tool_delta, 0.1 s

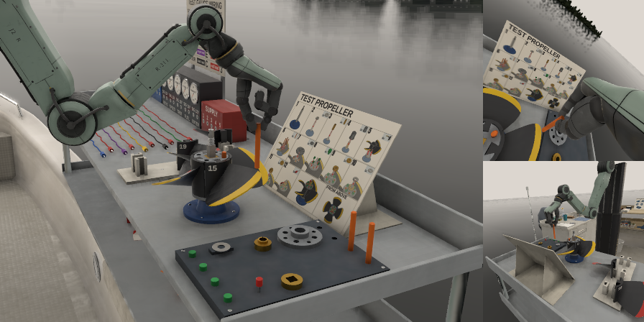R 44 317 1172, 1 100 0, 98 -1 20, 0, tips 20 42 149, 22 68 150, 8 54 76, -13 52 67. Base. Camera 1466, 0 33 94, 100 -1 0

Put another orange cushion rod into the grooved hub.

R531460486502500500500t502512497i501489496m500500501r500500500 B500500500
